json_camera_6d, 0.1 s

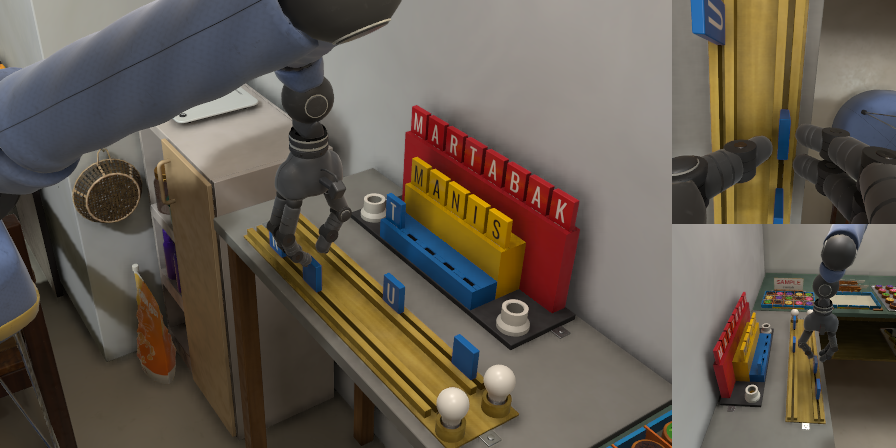R -41 36 1319, 0 84 54, -84 29 -45, 20, tips 0 -22 176, 15 20 178, -15 20 178. Camera 841, 0 -84 -54
{"arm": {"position": [-0.041, 0.036, 1.319], "rotation": [0.535, 0.458, -0.710, -0.845, 0.291, -0.449], "gripper": 0.020, "thumb": [0.000, -0.022, 0.176], "index": [0.015, 0.020, 0.178], "middle": [-0.015, 0.020, 0.178]}}

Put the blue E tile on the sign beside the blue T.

{"arm": {"position": [-0.041, 0.051, 1.328], "rotation": [0.528, 0.461, -0.714, -0.849, 0.286, -0.443], "gripper": 0.015, "thumb": [0.000, -0.019, 0.176], "index": [0.015, 0.016, 0.178], "middle": [-0.015, 0.016, 0.178]}}
